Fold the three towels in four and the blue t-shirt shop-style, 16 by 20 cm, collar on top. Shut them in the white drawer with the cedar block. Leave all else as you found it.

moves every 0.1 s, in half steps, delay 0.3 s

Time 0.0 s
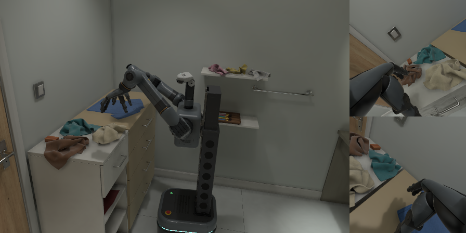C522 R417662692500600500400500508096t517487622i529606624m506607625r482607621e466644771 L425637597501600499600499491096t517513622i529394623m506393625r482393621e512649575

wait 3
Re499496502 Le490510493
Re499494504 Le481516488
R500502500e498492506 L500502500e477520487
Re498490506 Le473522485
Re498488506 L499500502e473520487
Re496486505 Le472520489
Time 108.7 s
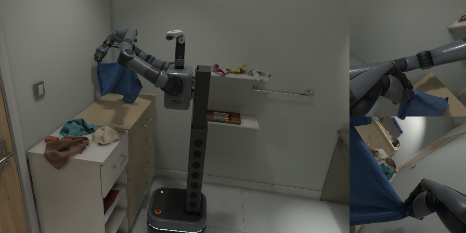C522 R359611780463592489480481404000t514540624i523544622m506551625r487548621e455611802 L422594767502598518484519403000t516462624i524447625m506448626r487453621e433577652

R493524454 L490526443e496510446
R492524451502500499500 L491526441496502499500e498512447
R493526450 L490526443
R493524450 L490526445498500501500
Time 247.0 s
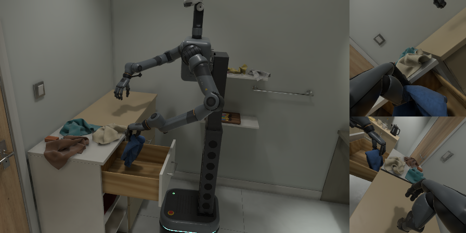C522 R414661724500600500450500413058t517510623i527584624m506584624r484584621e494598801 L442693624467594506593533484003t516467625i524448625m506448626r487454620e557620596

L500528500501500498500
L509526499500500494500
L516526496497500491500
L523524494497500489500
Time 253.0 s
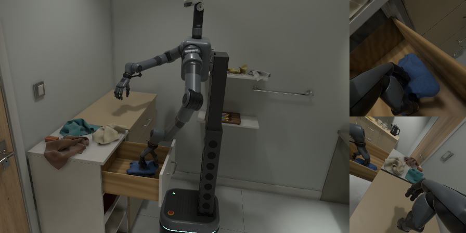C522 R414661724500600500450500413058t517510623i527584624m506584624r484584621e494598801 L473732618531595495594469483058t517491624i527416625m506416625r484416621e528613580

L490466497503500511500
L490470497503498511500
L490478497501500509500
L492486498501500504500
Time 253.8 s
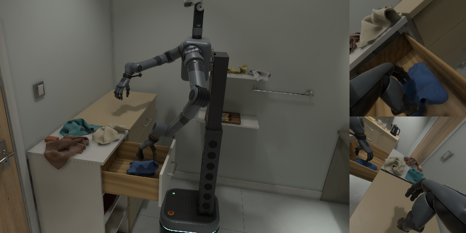C522 R415661724500600500450500413058t517510623i527584624m506584624r484584621e494598801 L470720617518598497597482483058t517491624i527416625m506416625r484416621e535606576

L500498500500506500500t500503500i500497500m500497500r500497500
L500498500499512502500t500504500i500495500m500495500r500496500
L498496501499518502500r500496500
L498496501501524502500i500498500
L496494501501530502500
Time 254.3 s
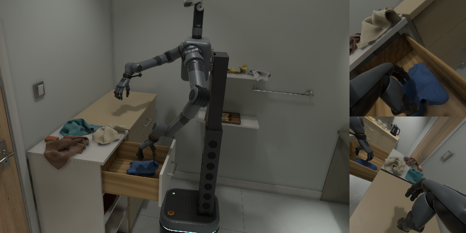C522 R415661724500600500450500413058t517510623i527584624m506584624r484584621e494598801 L469720617517598498597483481059t517491624i527416625m506416625r484416621e535606576

L499496502501532502500
L498494501501530504500
L499496502501530502500
L499498502501532502500
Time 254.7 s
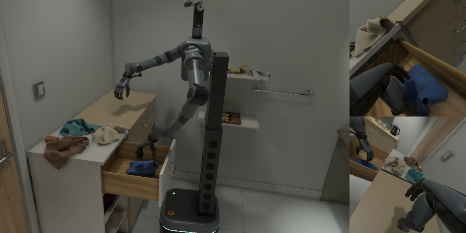C522 R415661724500600500450500413058t517510623i527584624m506584624r484584621e494598801 L469719617515599495592485464066t517494624i527412625m506412625r484412621e532603574

L502498501501530502500
L502498501503530503500
L499498502503532503500
L502500501502532501500
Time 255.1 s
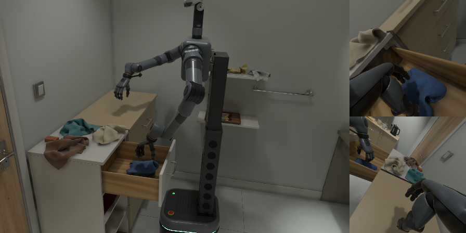C522 R415661724500600500450500413058t517510623i527584624m506584624r484584621e494598801 L468718618511599493583487446066t517494624i527412625m506412625r484412621e527600572

L502500501502530499500
L502502499504530499500
L504502499505530497500
L506502500505532497500
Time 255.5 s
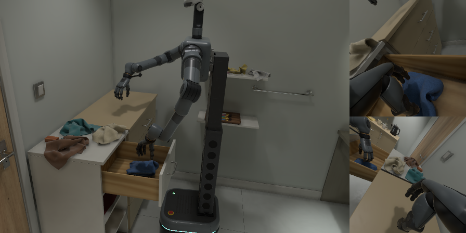C522 R415661724500600500450500413058t517510623i527584624m506584624r484584621e494598801 L469718618507599492566490425066t517494624i527412625m506412625r484412621e522598571

L506502500504532499500
L508502500502530499500
L508504500502530499500
L506504500504530499500
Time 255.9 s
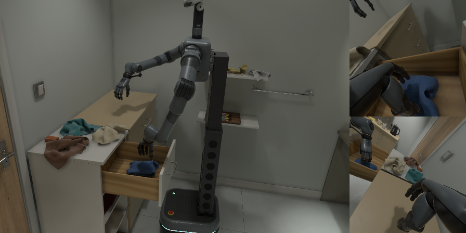C522 R414661724500600500450500413058t517510623i527584624m506584624r484584621e494598801 L469718618506600494546492412066t517494624i527412625m506412625r484412621e515596571

L508504500505532497500
L509506499503532497500
L509508499503530497500
L510510501502530494500
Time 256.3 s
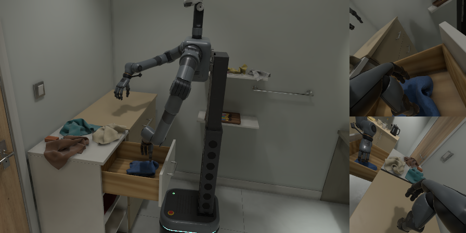C522 R415661724500600500450500413058t517510623i527584624m506584624r484584621e494598801 L471719618505600495527494404066t517494624i527412625m506412625r484412621e510596572

L511514499502530492500
L511518499502530492500
L511522499500530492500
L511526499500528492500
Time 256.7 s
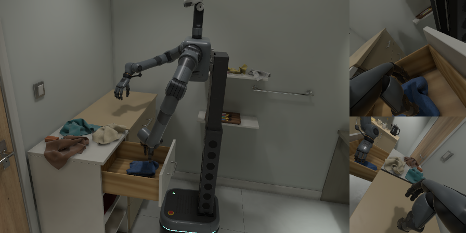C522 R415661724500600500450500413058t517510623i527584624m506584624r484584621e494598801 L473721618507600496500496400066t517494624i527412625m506412625r484412621e505598574

L508528500502524494500
L506534500501516496500
L504538499
L504538499
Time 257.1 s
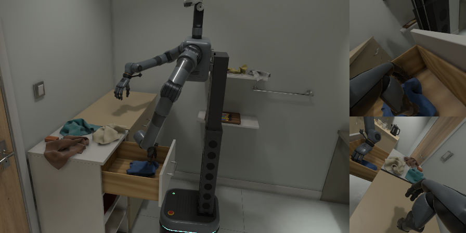C522 R415661724500600500450500413058t517510623i527584624m506584624r484584621e494598801 L476725618511599496480498402066t517494624i527412625m506412625r484412621e499603579

L502534501
L502528501
L500520500
L500512500
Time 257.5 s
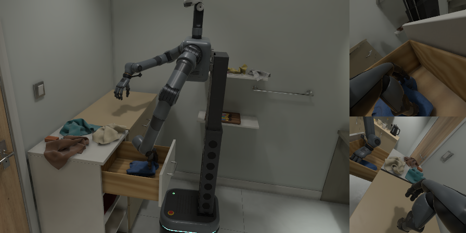C522 R414661724500600500450500413058t517510623i527584624m506584624r484584621e494598801 L477733617514599496471500404066t517494624i527412625m506412625r484412621e497610585

hold
hold
hold
L500500500
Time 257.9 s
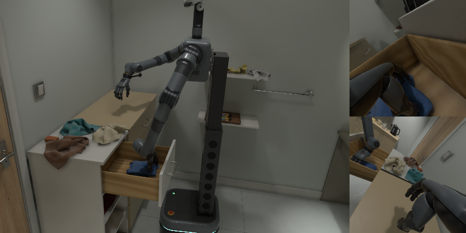C522 R415661724500600500450500413058t517510623i527584624m506584624r484584621e494598801 L477738617513599496471500404066t517494624i527412625m506412625r484412621e497614588

Lt500501500
hold
L500502500
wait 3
Lt501500499
hold
hold
Lm500500499
Lt500500501
Lt500501501i500498500m500499500r500498500
Lt500507500i501493500m500492500r499492500
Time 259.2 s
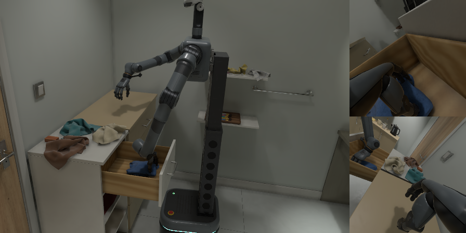C522 R415661724500600500450500413058t517510623i527584624m506584624r484584621e494598801 L477738617513599496471500404067t517495623i527412625m506412625r484412621e497614588

L500502500t500512500i501489500m500486500r499486500
Lt500513499m500486500r499486499
Lm500492500r499490499
Lt500504499r500499500
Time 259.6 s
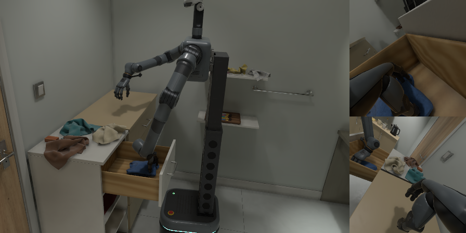C522 R415661724500600500450500413058t517510623i527584624m506584624r484584621e494598801 L477738617513599496471500404075t517499624i528407625m506407624r483407621e497614588

Lt500499500m500501500r500504500
Lt500498501m500503500
L500502500r500503500
hold
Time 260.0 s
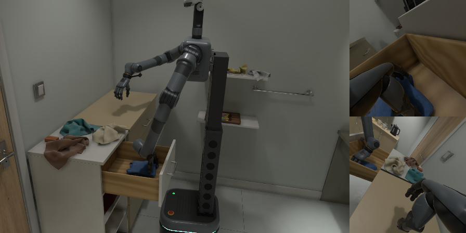C522 R415661724500600500450500413058t517510623i527584624m506584624r484584621e494598801 L477739617513599496471500404094t517509623i528401625m506397624r482396621e497614589

L500502500t500499500
L501502498
hold
hold
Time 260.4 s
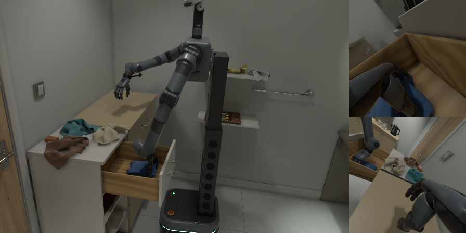C522 R415661724500600500450500413058t517510623i527584624m506584624r484584621e494598801 L477739617513599496471500404091t517507624i528401625m506399624r483400621e497615589

L502502501
hold
hold
L500500500
Lm500501500
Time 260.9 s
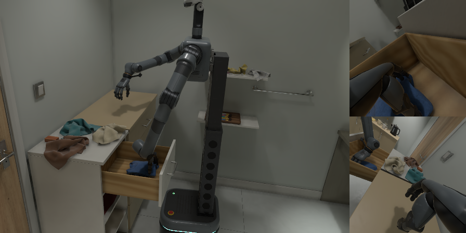C522 R415661724500600500450500413058t517510623i527584624m506584624r484584621e494598801 L477739617513599496471500404090t517507623i528401625m506399624r483400621e497615589

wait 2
L500494500
L500488500
L500486500
L499486502
L498486499
L500486500
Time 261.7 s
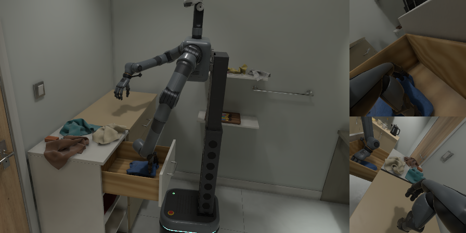C522 R414661724500600500450500413058t517510623i527584624m506584624r484584621e494598801 L477738617513599496471500404090t517507623i528401625m506400624r483400621e497614588

L500484500
L500486500
L500492500
hold
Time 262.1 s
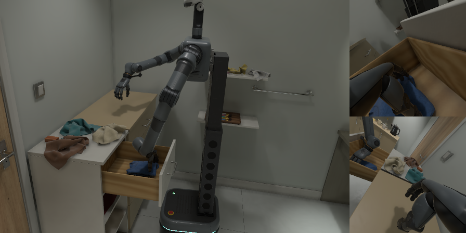C522 R414661724500600500450500413058t517510623i527584624m506584624r484584621e494598801 L477735617513599496471500404090t517507623i528401625m506400624r483400621e497611586

hold
hold
L499498504t500494500i499506500m500506500r501506500
L498496506t500488500i499511500m500512500r501512500
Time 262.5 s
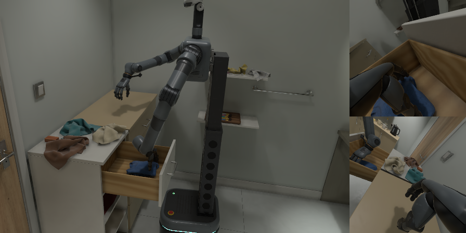C522 R415661724500600500450500413058t517510623i527584624m506584624r484584621e494598801 L477733617513599496471500404090t517507623i528401625m506400624r483400621e497609584

L499496504t500488500i499511500m500513500r501513500
L499500502502500499500t500489500i499510500m500506501r501506500
L498506501t500495500i500503500m500502500r500505500
L498510501t499498500i500501500m500502500r500502500
L500512500t500498500i500501500m500501500r500503500
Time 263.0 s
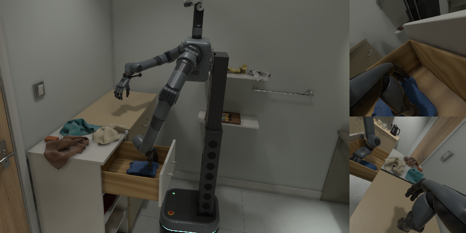C522 R415661724500600500450500413058t517510623i527584624m506584624r484584621e494598801 L477732618513599496471500404069t517496624i527411625m506411624r484411621e497609584

L502512501t500490500i500506500m500503500r500505500
L500512500t500499500i500501500m500501500r500502500
L500512500t500492500i500504500m500504500r500505500
L500512500t501487498i499508499m500507499r500505500
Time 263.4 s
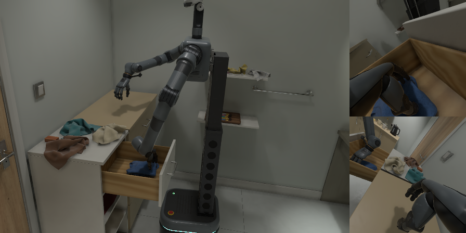C522 R415661724500600500450500413058t517510623i527584624m506584624r484584621e494598801 L477734618514599497471501404061t517492624i527414625m506414624r484415621e497611586

L500510500t500490499i500506500m500505500
L500510500i500505500m500505500r501506500
L499510502i500503500m500504500r501507500
L500508500t500501500m500504500
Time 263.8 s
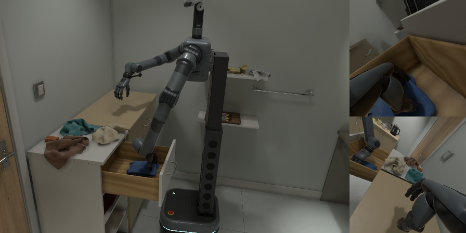C522 R415661724500600500450500413058t517510623i527584624m506584624r484584621e494598801 L477737618514599497471501404046t517482624i527420625m506418624r484420621e497614588

Lm500503500r500505500
hold
Lt500501500
Lr500502500
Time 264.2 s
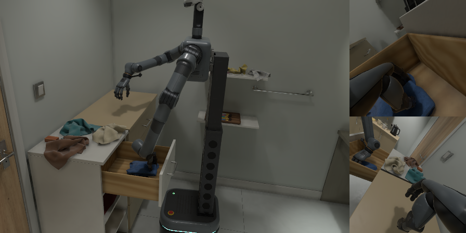C522 R415661724500600500450500413058t517510623i527584624m506584624r484584621e494598801 L477739618514599497471501404036t517477623i526426624m506424624r485427621e497615590

hold
L500502500t500501500
L500504500
Li500499500
L501504498
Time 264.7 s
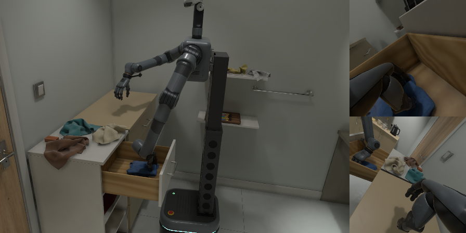C522 R415661724500600500450500413058t517510623i527584624m506584624r484584621e494598801 L477739618514599497471501404037t517479623i526426624m506425624r485430621e497615590

L501504498
hold
L501504498
hold
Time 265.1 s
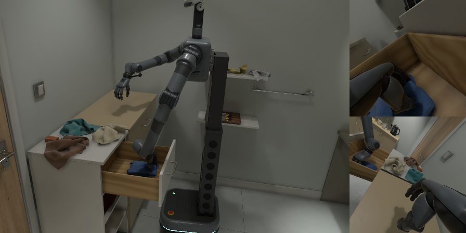C522 R415661724500600500450500413058t517510623i527584624m506584624r484584621e494598801 L477739618514599497471501404038t517479623i526426624m506425624r485430621e497616590

L500504500
hold
L502504499
hold
L501504498
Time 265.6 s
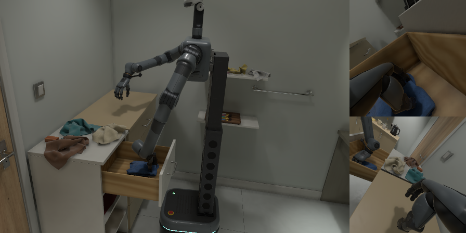C522 R415661724500600500450500413058t517510623i527584624m506584624r484584621e494598801 L477740618514599497471501404038t517479623i526426624m506425624r485430621e497616590

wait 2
Lt499501500
Lt499507501i501494501m500495501r499494501
Lt499517502i501485501m500485501r499483502
Lt500523500i502479500m500478500r498476501
Lt500520499i502483499m500480499r498479500
L504504501498500499500t500516498m500484499r498479498
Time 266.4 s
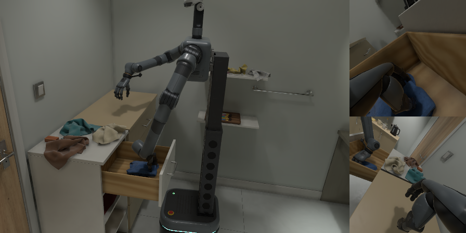C522 R415661724500600500450500413058t517510623i527584624m506584624r484584621e494598801 L477740618514599497471501404043t517483623i526422625m506423624r485428621e497616591

Lt500510499m500490500r498484497
Lt500507499m500494500r499488497
L499502502t501503499
Lt500494501i500504500m500501500r501506501
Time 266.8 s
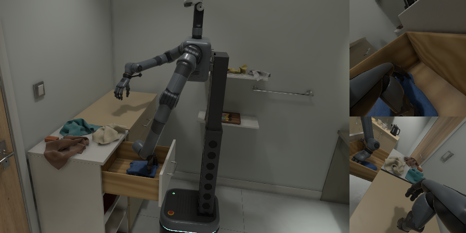C522 R415661724500600500450500413058t517510623i527584624m506584624r484584621e494598801 L477740618514599497471501404087t517505623i528403625m506400624r483402621e497616590

L500504500t500484503i499508501m500505501r501512502
Lt500477503i499512502m500508501r501512502
Lt500484502i499508501r501508501
L501504498t500494500i500502500m500503500
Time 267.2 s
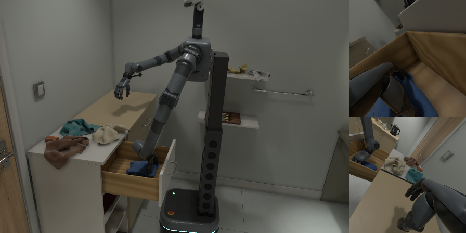C522 R415661724500600500450500413058t517510623i527584624m506584624r484584621e494598801 L477740618514599496471500404089t517506623i528405625m506398624r482398620e497617591

Lt500502499i500498499r500503500
Lt500504499r500503500
L502506499t500504499m500501500r500504500
Lr500505500
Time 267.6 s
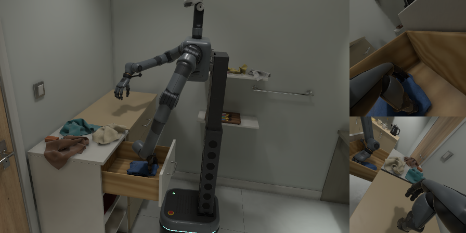C522 R415661724500600500450500413058t517510623i527584624m506584624r484584621e494598801 L477741618514599496471500404067t517492625i527413626m506404625r483407621e497617591

L501504498t500503499m500501500
Lm500501500r500504500
Lm500502500
Lt500501500i500501500r500504500
hold
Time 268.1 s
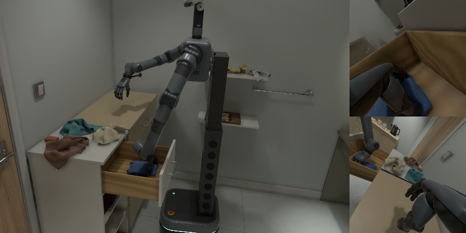C522 R415661724500600500450500413058t517510623i527584624m506584624r484584621e494598801 L477741618514599496471500404071t517496624i527411625m506405624r484411621e497617591

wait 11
L501494496t500501500i500499500
L501480496t500504500i500496500m500499500r500498500
L499468498t500507500i501492500m500496500r499491500
L498458499499498502500t500508500i501491500m500495501r499488500
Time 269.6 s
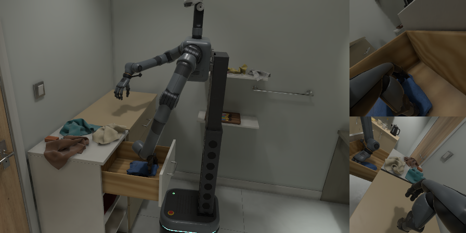C522 R415661724500600500450500413058t517510623i527584624m506584624r484584621e494598801 L477741619514599496471501404070t517496624i527412625m506407624r484413621e497617591

L496456499499490504500m500496501
L494458498499480504500m500498500
L493462496501474504500
L491466495500472506500
